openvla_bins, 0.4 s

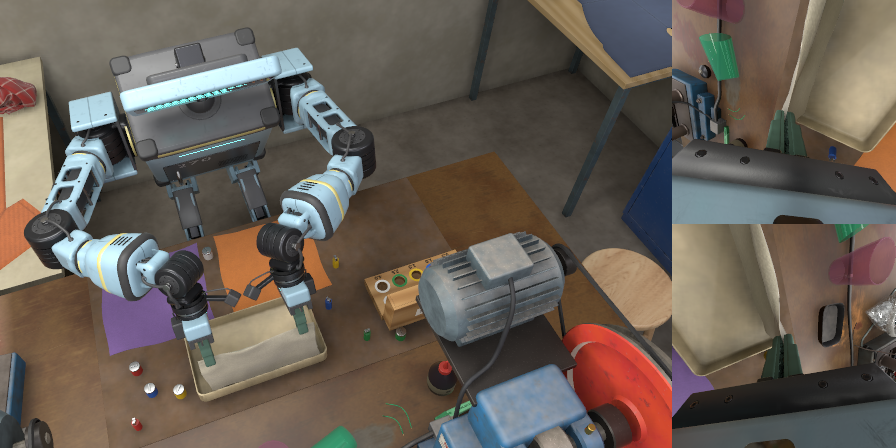R -260 275 1202, 17 87 47, 32 40 -86, 3. L -72 217 1242, 17 87 46, -33 -39 86, 2. Base. Camera 1239, -1 -62 -78

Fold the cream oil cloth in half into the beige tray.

129 133 130 128 128 128 12 129 133 130 128 128 128 0 128 128 128
